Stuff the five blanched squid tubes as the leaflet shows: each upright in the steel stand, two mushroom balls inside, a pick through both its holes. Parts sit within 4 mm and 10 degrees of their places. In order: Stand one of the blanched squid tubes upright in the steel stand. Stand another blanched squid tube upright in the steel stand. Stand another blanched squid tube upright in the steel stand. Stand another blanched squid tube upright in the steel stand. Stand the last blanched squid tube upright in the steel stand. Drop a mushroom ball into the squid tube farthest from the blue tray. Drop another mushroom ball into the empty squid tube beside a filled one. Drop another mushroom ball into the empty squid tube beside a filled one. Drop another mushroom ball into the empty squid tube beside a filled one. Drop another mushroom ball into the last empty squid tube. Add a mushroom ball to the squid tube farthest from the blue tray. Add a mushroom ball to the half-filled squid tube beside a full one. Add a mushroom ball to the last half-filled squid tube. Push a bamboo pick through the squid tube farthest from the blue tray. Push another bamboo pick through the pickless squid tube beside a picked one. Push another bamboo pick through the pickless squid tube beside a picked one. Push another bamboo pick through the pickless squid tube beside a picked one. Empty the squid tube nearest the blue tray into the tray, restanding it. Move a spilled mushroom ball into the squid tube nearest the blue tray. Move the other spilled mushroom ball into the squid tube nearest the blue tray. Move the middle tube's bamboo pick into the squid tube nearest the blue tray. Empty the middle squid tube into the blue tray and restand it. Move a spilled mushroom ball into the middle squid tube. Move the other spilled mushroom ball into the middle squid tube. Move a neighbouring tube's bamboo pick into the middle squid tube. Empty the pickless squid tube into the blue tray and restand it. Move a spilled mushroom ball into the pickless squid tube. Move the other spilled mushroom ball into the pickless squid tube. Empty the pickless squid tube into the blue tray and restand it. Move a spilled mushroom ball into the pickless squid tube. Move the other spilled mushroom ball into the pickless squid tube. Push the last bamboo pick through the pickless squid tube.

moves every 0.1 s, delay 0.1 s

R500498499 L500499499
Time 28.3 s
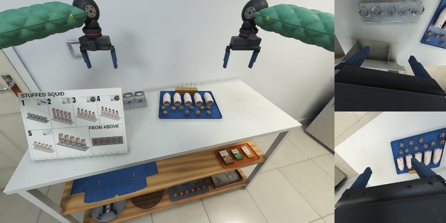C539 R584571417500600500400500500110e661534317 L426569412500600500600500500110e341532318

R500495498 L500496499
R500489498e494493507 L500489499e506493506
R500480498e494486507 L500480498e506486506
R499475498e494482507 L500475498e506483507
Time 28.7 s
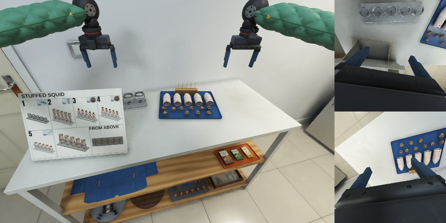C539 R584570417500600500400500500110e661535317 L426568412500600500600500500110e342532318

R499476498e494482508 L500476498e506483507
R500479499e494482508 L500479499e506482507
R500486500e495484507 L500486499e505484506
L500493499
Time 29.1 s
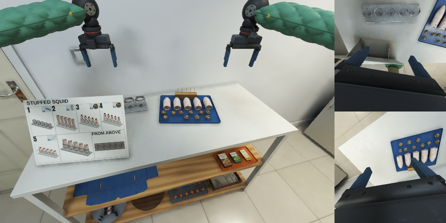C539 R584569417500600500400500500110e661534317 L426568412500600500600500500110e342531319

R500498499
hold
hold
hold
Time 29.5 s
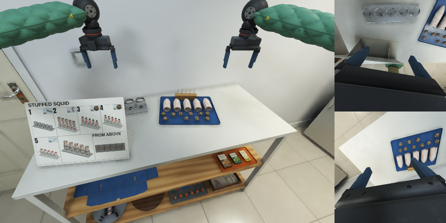C539 R584571417500600500400500500110e661534317 L426569412500600500600500500110e341532318

B500499502
B502496509
B506490521
B509483534
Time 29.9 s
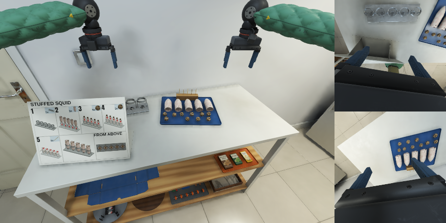C539 R584571417500600500400500500110e661534317 L426569412500600500600500500110e342532319

B512477547
L501499500 B516472558
B518469566
B520466572
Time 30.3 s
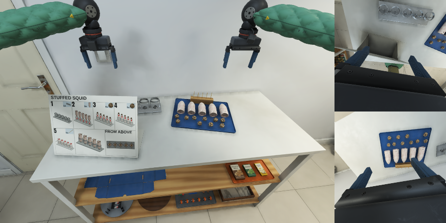C539 R584571417500600500400500500110e661534318 L426569413500600500600500500110e342532319

B521464578
B521464577
B521465575
B520467571
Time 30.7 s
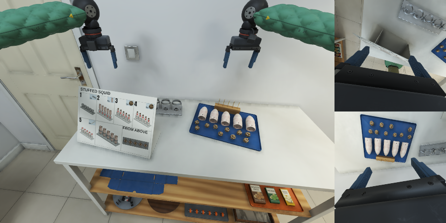C539 R584571417500600500400500500110e662534312 L426569412500600500600500500110e342532322

B517470563
B514475552
B511481541
B507487529
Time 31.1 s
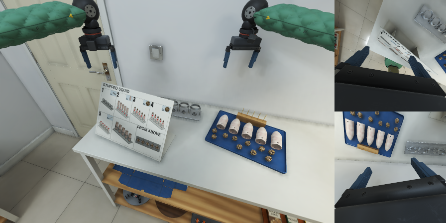C539 R584571417500600500400500500110e661534313 L426569412500600500600500500110e342532319

B503493515
hold
hold
hold
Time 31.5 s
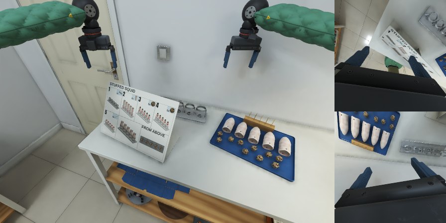C539 R584571416500600500400500500110e661534317 L426569412500600500600500500110e341532318

hold
hold
hold
hold
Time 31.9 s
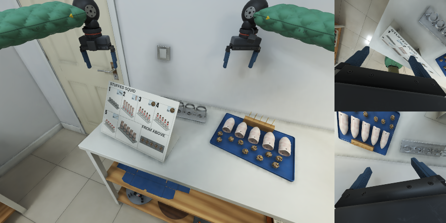C539 R584571417500600500400500500110e661534317 L426569412500600500600500500110e342532318

hold
hold
hold
R500510495502501499495
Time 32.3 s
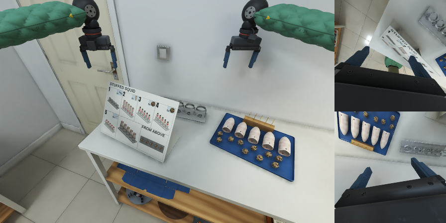C539 R584571417500600500400500500110e661534317 L426569412500600500600500500110e341532318

R500523491505503498490
R502531489509506497500
R502533488513509496492
R502533489515510496500
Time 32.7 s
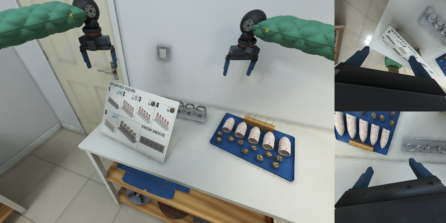C539 R584581414504599509400503507094e665538314 L426569412500600500600500500110e342532318

R502533489516510496495
R502534489516510495500e508514492
R502533489516510495494e506513494
R501532489515510496500e503512497
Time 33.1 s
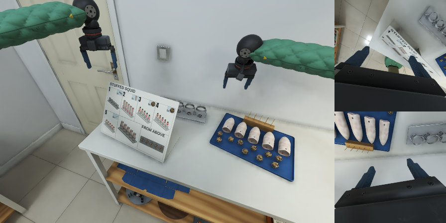C539 R585596410514594530403507523083e670544307 L426569412500600500600500500110e341532319

R502533488516510496495
R502531488516510495500
R502532488516510495494
R502532488515511495500
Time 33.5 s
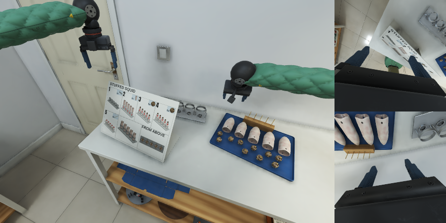C539 R586610405526584548408506538072e673549304 L426569412500600500600500500110e341532319

R502532488515511495494
R502532487515510495500
R502534487515509495497
R502537488510506497500
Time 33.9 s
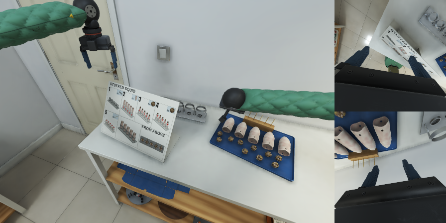C539 R587622401538572559414503552066e673557305 L426569412500600500600500500110e342532319

R501538491505503498500e492518510
R501528494502501499500
R500516497
R500507498
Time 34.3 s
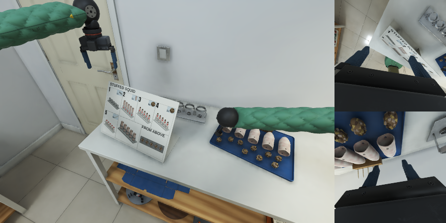C539 R588639398544564563418500557063e671565307 L426570412500600500600500500110e341532319

hold
hold
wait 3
R500497499
hold
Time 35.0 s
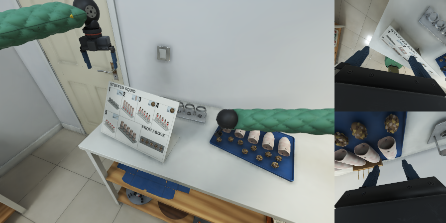C539 R588640398544564563418500557063e671566307 L426570412500600500600500500110e342532319

hold
hold
R499507500
R499516501
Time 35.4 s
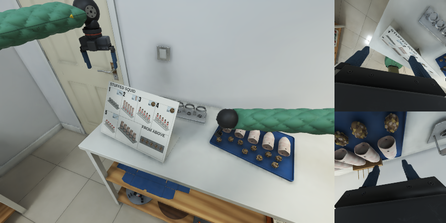C539 R588640398544564563418500557063e671565307 L426570412500600500600500500110e342532319

R500524501
R500526501
R500524499
R500517499
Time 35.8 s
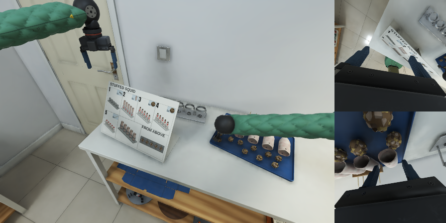C539 R588650399544564563418500557063e669570309 L426570412500600500600500500110e342532319

R500508498
R500503499
hold
hold
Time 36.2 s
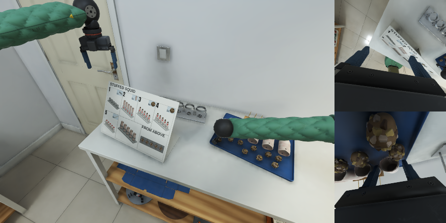C539 R588654398544564563418500557063e668572310 L426570412500600500600500500110e341532319

R500499499500500500479
hold
hold
hold
hold
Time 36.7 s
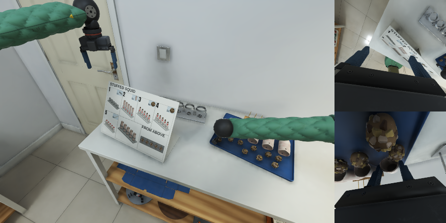C539 R588654398544564563418500557045e668572310 L426570412500600500600500500110e342532319

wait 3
R500485499500500500490
R499470499
R497456500e501482502
R493450502501500500490e497481506
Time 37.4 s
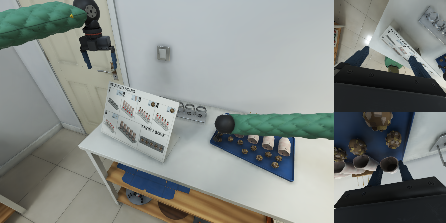C539 R587647398543565563418500557044e669570309 L426570412500600500600500500110e341532318

R482453509502503503490e489485516
R471465515504506507490
R469477517506509510500
R473488514507511511500
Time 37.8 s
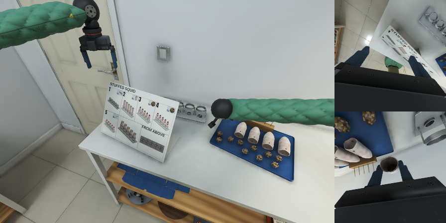C539 R579629403543565563421492561044e667563313 L426569413500600500600500500110e342532319

R477492511508512513500
R480493509509512513500
R481493508509512513500
R481493509508512513500
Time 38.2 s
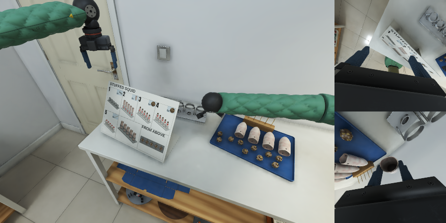C539 R570627408542566563436472572044e660566320 L426569412500600500600500500110e342532318

R480493510507512513500
R480494510507512513500
R480494510508512513500
R481493510508512513500
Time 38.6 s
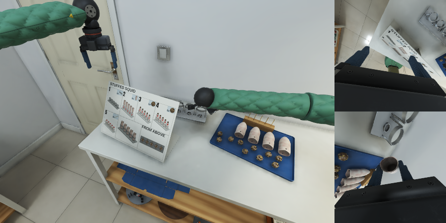C539 R562625412541567562455456577044e654571326 L426569412500600500600500500110e342532318

R481493509508512513500
R481493509507512513500
R480493509507512513500
R480493511507513514500
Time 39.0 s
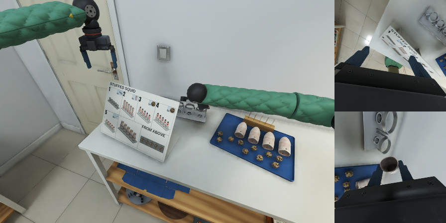C539 R553622417539568562482439578044e648576331 L426569412500600500600500500110e342532318

R480493510507513513500
R481494510507513513500
R481493510507512513500e481505513
R481493509507512513500e481493515
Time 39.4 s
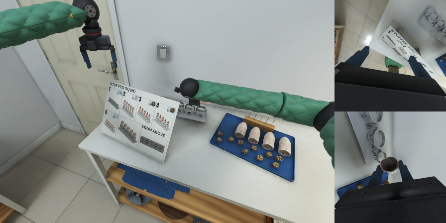C539 R544620422537570562510431572044e640581335 L426569412500600500600500500110e342532318

R481492509507512513500e481495514
R480492509507513514500e479504513
R481494509506513514500e479500513
R482494509506512513500e479497513
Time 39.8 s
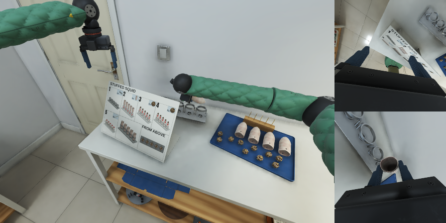C539 R536617426535571562536429561044e633579341 L426569412500600500600500500110e342531318

R481492510506513513500e479502512
R481494509506513513500e478509511
R480493510506513514500e476500513
R481493510506513513500e478496512
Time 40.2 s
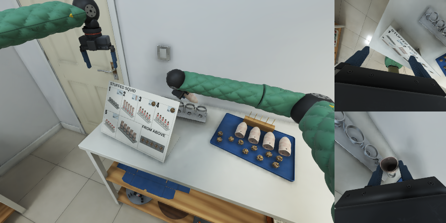C539 R527615431533572561559434546044e626579345 L426569412500600500600500500110e342531318

R481492510506513513500e477502511
R481493509506512513500
R481494509506513514500e477509509
R481493509505513514500e477496511
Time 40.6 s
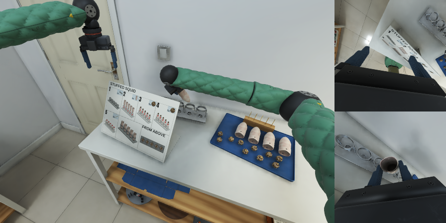C539 R519613435530573561579445527044e619579349 L426569412500600500600500500110e342531318

R481493510505513513500e478496510
R480492510505513513500
R481494509505513513500
R481493509505513514500
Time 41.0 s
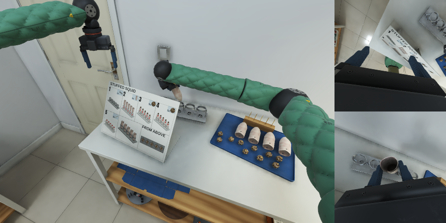C539 R510611440528574561591460508044e611579352 L426569412500600500600500500110e342531318

R481492509505514514500e476497509
R481493509505514514500e477493509
R481492510505513513500
R479493510504513513500
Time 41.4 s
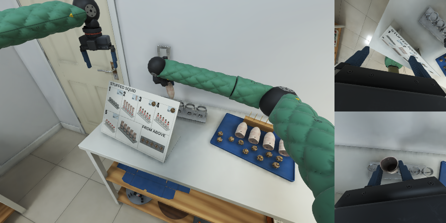C539 R502609445525575561597480486044e603578355 L426569412500600500600500500110e342531318

R475491513504513513500
R471492515504512512500
R473501514503508508500
R480510510502504504500
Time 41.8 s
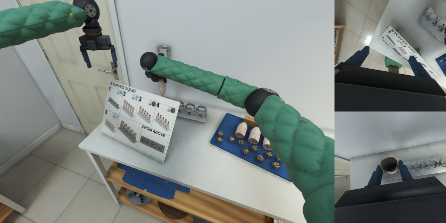C539 R492606450522577560595496469044e591581358 L427569412500600500600500500110e342531318

R490512504
R498509500
R502505499
R501503499
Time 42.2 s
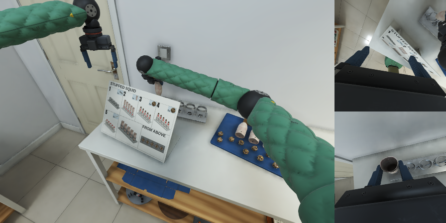C539 R487611453522576561594500466044e586584358 L427569412500600500600500500110e343531318

R500501498
R500501498
R501500499
hold
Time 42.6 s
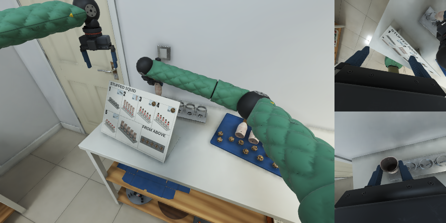C539 R487613453522576561594500466044e585585358 L427569412500600500600500500110e343531318

hold
hold
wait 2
R502498498
hold
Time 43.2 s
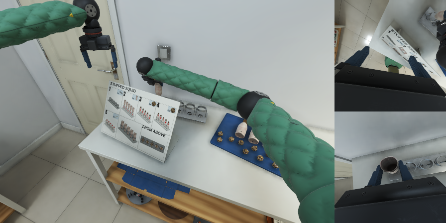C539 R487613453522576561594500466044e585585358 L427569412500600500600500500110e343531318

hold
hold
Re495494502
Re496480505
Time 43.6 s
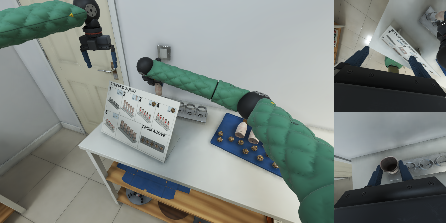C539 R487613453522576561594500466044e585585358 L427569412500600500600500500110e343531318

Re498470506
Re496469506
Re496468505
Re495468504
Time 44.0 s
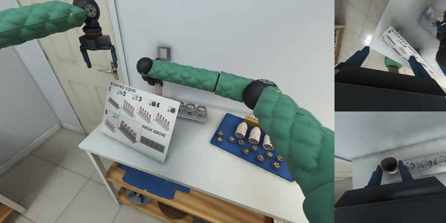C539 R487613453522576561594500466044e587573360 L427569412500600500600500500110e343531318

Re492469504
Re491469503
Re489469503 Le505503506
Re487467502
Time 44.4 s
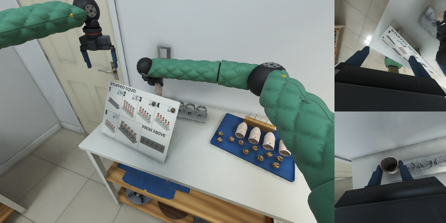C539 R487613453522576561594500466044e588559361 L427569412500600500600500500110e343531318

Re489479501
hold
hold
hold
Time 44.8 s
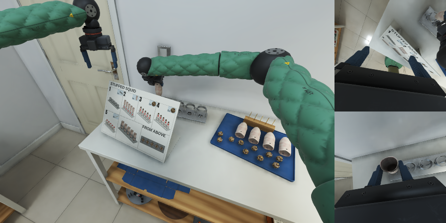C539 R487613453522576561594500466044e586547361 L427569412500600500600500500110e343531318

hold
hold
R501498498
hold
hold
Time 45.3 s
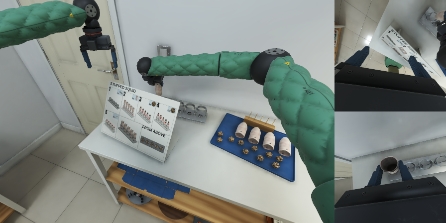C539 R487613453522576561594500466044e586548361 L427569412500600500600500500110e343531318

R501501498
R501505498
R500510497500499500500
R500512497
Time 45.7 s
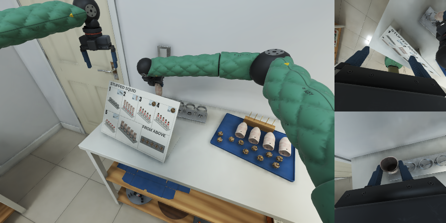C539 R487614452522576561594500466044e586548361 L427569412500600500600500500110e343531318

R501513498
R501513499
R501512499
R501512498
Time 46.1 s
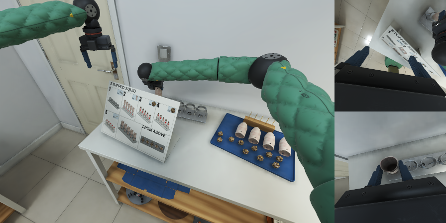C539 R487621452522576561594500467044e586552361 L427569412500600500600500500110e343531318

R501512498
R501511499
R502505499
hold
